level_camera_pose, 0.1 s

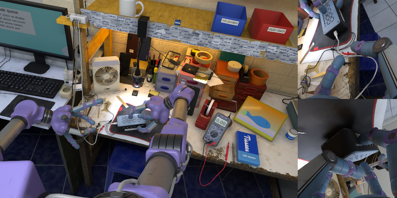R 35 832 761, -65 75 9, -75 -63 -17, 6, tips 0 26 143, 42 -1 178, 0 52 179, -43 -1 178. L -186 822 696, 89 43 17, 24 -11 -96, 24, tips 0 22 179, 146 0 157, 0 -22 179, -146 0 157. Camera 1633, 7 67 74, 100 -10 0
R509708440435575509425437483006t500500500i500500500m500500500r500500500 L454705424589543517524489404024t500500500i500500500m500500500r500500500

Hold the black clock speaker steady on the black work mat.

R506703439431572507428433482007i482501492r519501493
